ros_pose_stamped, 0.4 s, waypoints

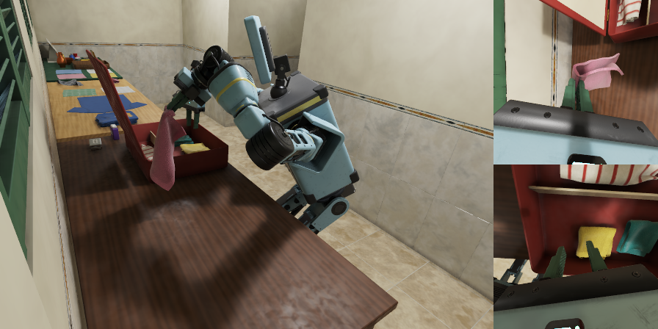R 489 -157 189, 6 5 -100, 65 -76 0, 40. L 541 238 385, 69 -14 -71, -73 -14 -67, 5. Base. Camera 456 1163 654, -16 -88 -45, -99 15 6
right_pose: {position: {x: 0.4889, y: -0.1574, z: 0.1895}, orientation: {x: -0.938, y: -0.345, z: -0.039, w: 0.014}}
right_gripper: {position: 0.0396}
left_pose: {position: {x: 0.5405, y: 0.2381, z: 0.3851}, orientation: {x: -0.681, y: 0.626, z: -0.325, w: 0.196}}
left_gripper: {position: 0.0046}
base: {forward: 0.0000, left: 0.0000, turn_left: 0.000}

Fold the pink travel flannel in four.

right_pose: {position: {x: 0.4879, y: -0.1549, z: 0.1900}, orientation: {x: -0.938, y: -0.345, z: -0.039, w: 0.013}}
left_pose: {position: {x: 0.5400, y: 0.2412, z: 0.3849}, orientation: {x: -0.682, y: 0.625, z: -0.327, w: 0.195}}
left_gripper: {position: 0.0037}
base: {forward: -0.0087, left: 0.0429, turn_left: 0.165}
